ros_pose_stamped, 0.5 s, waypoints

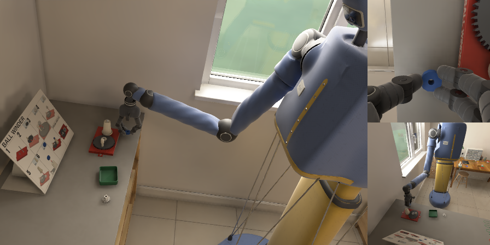R 807 -418 44, 1 0 -100, 99 -11 1, 16, tips 0 -20 176, 15 21 177, -15 18 177. Base. Camera 724 1002 1237, -11 -78 -61, -99 3 14
pose: {position: {x: 0.8068, y: -0.4182, z: 0.0437}, orientation: {x: 0.746, y: 0.666, z: 0.001, w: 0.004}}
gripper: {position: 0.0162}
thumb: {thumb_x: 0.0000, thumb_y: -0.0195, thumb_z: 0.1761}
index: {index_x: 0.0152, index_y: 0.0205, index_z: 0.1775}
middle: {middle_x: -0.0152, middle_y: 0.0178, middle_z: 0.1773}
base: {forward: 0.0000, left: 0.0000, turn_left: 0.000}

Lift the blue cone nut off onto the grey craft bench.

pose: {position: {x: 0.8049, y: -0.4174, z: 0.0230}, orientation: {x: 0.777, y: 0.629, z: 0.002, w: -0.001}}
gripper: {position: 0.0015}
thumb: {thumb_x: 0.0000, thumb_y: -0.0032, thumb_z: 0.1697}
index: {index_x: 0.0152, index_y: 0.0089, index_z: 0.1735}
middle: {middle_x: -0.0152, middle_y: 0.0054, middle_z: 0.1728}
